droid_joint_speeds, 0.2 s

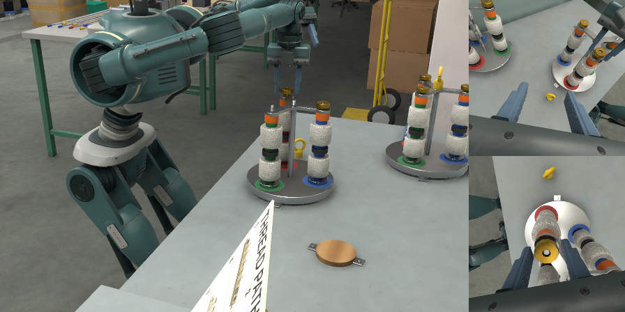R joints 110 -4 -94 76 -70 90 -21, 411 106 261, 0 0 -100, 98 19 0, 43. L joints 97 96 -74 114 -57 70 -30, 401 347 338, 47 -57 -67, -77 -64 0, 55. Torso joints 344. Base. Camera 773 -1268 698, -32 85 -41, 94 35 0

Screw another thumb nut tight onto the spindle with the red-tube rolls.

[-0.15, 0.00, 0.18, 0.00, -0.18, 0.16, -1.94, 0.61, 0.00, 0.00, 0.00, 0.00, 0.00, 0.00, 0.00, 0.50, 0.000, 0.000, 0.000, 0.00]
